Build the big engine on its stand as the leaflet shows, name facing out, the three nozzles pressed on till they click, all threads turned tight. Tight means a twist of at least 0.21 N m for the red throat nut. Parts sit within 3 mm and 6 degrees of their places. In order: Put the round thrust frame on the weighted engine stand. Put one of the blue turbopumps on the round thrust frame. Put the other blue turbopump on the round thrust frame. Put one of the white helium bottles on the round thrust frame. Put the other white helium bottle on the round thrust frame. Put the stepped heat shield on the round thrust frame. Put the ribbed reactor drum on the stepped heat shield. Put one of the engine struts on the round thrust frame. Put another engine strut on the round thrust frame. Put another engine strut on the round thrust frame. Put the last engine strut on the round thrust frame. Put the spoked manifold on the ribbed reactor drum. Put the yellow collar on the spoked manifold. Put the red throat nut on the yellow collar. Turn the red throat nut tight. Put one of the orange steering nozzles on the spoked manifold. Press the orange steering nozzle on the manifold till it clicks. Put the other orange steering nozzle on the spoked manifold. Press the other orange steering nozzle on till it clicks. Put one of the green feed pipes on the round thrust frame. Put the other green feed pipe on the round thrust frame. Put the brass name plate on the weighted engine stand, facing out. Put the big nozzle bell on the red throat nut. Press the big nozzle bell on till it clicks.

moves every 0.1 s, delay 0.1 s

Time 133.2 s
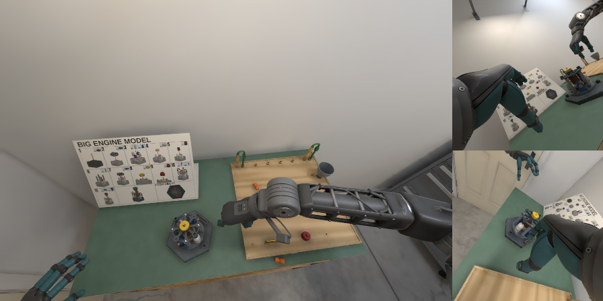C552 R508643287499600502400499503039t515509624i515584625m506543574r490540566e622587267 L403643252533565569472576442096t515512623i521394624m504394625r487393622e387579134

R554516499500485500500
R554516500500485500500
R554516500500485499500
R554516499500484499500
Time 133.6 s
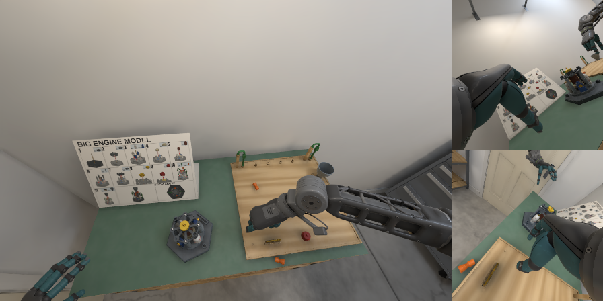C552 R532650287499600501402499479039t515509624i515584625m506543574r490540566e633586253 L403643252533565569472576442096t515512623i521394624m504394625r487393622e387579134

R554516499500484499500
R554516499500484500500
R554516499500485500500
R553516499500485499500e507491487
